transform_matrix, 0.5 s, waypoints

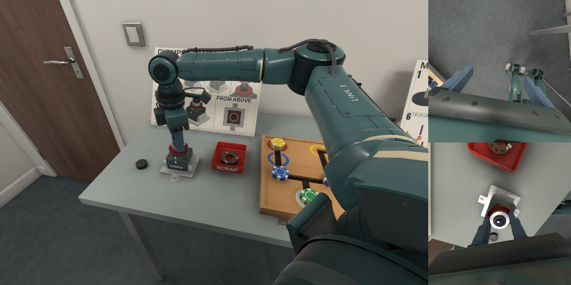R 495 -227 942, 0 0 -100, -97 24 0, 39. L 355 374 1073, 0 0 -100, 0 -100 0, 110. Base. Head -37 38. Camera 97 -52 1275, 62 -48 -62, -61 -79 0
right matrix: -0.238 -0.971 -0.001 0.495 -0.971 0.238 -0.003 -0.227 0.003 0.000 -1.000 0.942; gripper: 0.039
left matrix: 1.000 0.002 0.001 0.355 0.002 -1.000 0.000 0.374 0.001 0.000 -1.000 1.073; gripper: 0.110
base: 0.000 0.000 0.000
head: -0.654 0.666

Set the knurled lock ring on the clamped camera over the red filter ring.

right matrix: -0.243 -0.970 -0.001 0.495 -0.970 0.243 -0.003 -0.227 0.003 0.000 -1.000 0.942; gripper: 0.054
left matrix: 1.000 0.002 0.001 0.356 0.002 -1.000 0.000 0.374 0.001 0.000 -1.000 1.072
head: -0.651 0.666
